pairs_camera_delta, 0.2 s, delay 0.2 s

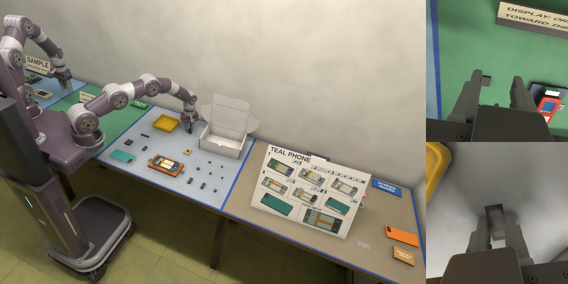R -143 -75 1563, -8 74 67, 91 -22 35, 22. L -881 -321 1569, -8 75 66, 92 31 -25, 40. Base. Camera 1008, 8 -74 -67

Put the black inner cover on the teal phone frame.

R: position x=+0 y=-4 z=-4 rotation rx=+0.2 ry=-0.1 rz=+0.1 grip=-1 | L: position x=+1 y=+0 z=+0 | base forward=+0 left=+0 turn_left=+0.0
